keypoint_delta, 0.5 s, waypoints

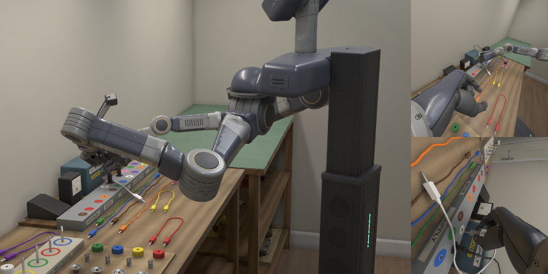R -331 596 1960, -69 66 30, -41 -2 -91, 0, tips 15 37 124, 17 58 125, 7 45 62, -10 43 56, -22 42 50. L -227 440 1554, 57 70 42, 59 0 -81, 13, tips 15 -27 125, 15 -67 125, 6 -43 74, -10 -40 66, -21 -39 59. Base. Camera 681, 0 24 97, 100 0 0

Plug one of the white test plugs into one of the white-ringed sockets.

R500500500t500511496i502487495m500500501r500500500l500500500 L500500500497500504502500496t501500500i500500500m500500499r500500499l500500500 B500500500
